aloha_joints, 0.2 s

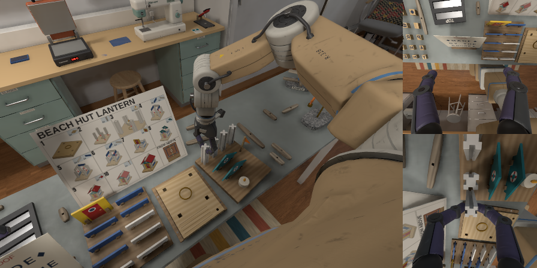R joints 94 36 -125 87 -57 5 -42, 412 -328 111, 0 0 -100, -100 -6 0, 14, tips 0 -14 145, 0 17 146. L joints 121 31 -101 115 -83 26 -97, 345 222 344, 0 0 -100, 0 -100 0, 126, tips 0 75 146, 0 -74 147. Torso joints 604. Base. Head -38 48. Camera 79 -49 676, 52 -41 -75, -62 -79 0
[2.117, 0.549, -1.770, 2.013, -1.457, 0.446, -1.698, 1.00, 0.000, 0.075, 0.146, 0.000, -0.074, 0.147, 1.644, 0.626, -2.183, 1.517, -1.000, 0.085, -0.732, 0.11, 0.000, -0.014, 0.145, 0.000, 0.017, 0.146, 0.604, 0.000, 0.000, 0.000, -0.665, 0.840]

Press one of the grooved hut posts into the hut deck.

[2.117, 0.549, -1.769, 2.014, -1.457, 0.446, -1.698, 1.00, 0.000, 0.075, 0.146, 0.000, -0.074, 0.147, 1.644, 0.626, -2.183, 1.518, -1.000, 0.085, -0.732, 0.00, 0.000, 0.010, 0.132, 0.000, -0.020, 0.125, 0.604, 0.000, 0.000, 0.000, -0.664, 0.840]
